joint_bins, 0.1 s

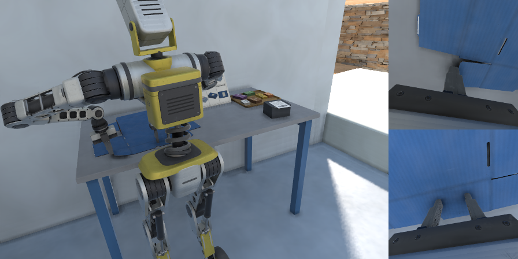R joints 64 27 -99 115 60 -82 93, 301 -57 15, 0 0 -100, -3 -100 0, 50. L joints 63 62 -96 124 65 -68 65, 307 209 25, -1 -11 -99, -2 -99 11, 0. Torso joints 444. Base. Camera -783 276 575, 82 -39 -42, -46 -88 -8

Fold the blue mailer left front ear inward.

128 128 128 128 128 128 128 117 128 136 132 128 145 139 114 0 128 128 128 128
